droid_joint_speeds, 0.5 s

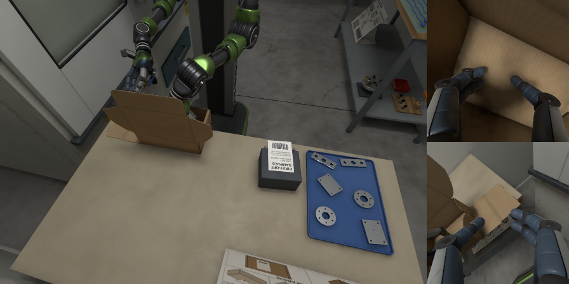R joints 2 -36 124 66 -29 64, 435 -204 895, 78 -16 -60, -45 -82 -36, 45, tips 0 -32 146, 12 30 146, -12 30 146. L joints -19 8 93 24 -69 123, 550 35 821, 18 10 -98, 34 -94 -4, 44, tips 0 31 145, 12 -29 147, -12 -31 146. Torso joints 637. Base. Camera 1015 299 1472, -55 -17 -82, -24 97 -4

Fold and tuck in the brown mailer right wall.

[-0.07, 0.10, -0.63, 1.37, 0.29, -1.84, 0.65, 0.000, 0.000, 0.000, 0.000, 0.000, 0.000, 0.000, 0.000, 0.000, 0.00, 0.00, 0.00, 0.00, 0.00, 0.00, 0.54, 0.000, 0.003, 0.001, 0.000, 0.000, 0.000, 0.000, 0.000, 0.000, 0.000, 0.000, 0.000, 0.000]
